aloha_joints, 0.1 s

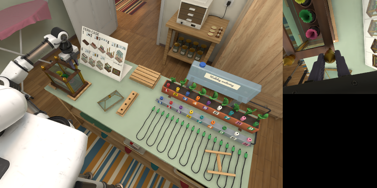R joints -77 105 79 94 -106 -100 83, 695 239 217, 0 0 -100, 97 -22 0, 24. Torso joints 608. Base. Camera 155 -369 916, 54 15 -83, 29 -96 1
[-1.344, 1.838, 1.375, 1.644, -1.858, -1.739, 1.445, 0.21, 0.608, 0.000, 0.000, 0.000]

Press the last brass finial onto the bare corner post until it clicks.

[-1.344, 1.835, 1.373, 1.643, -1.859, -1.739, 1.448, 0.00, 0.608, 0.000, 0.000, 0.000]
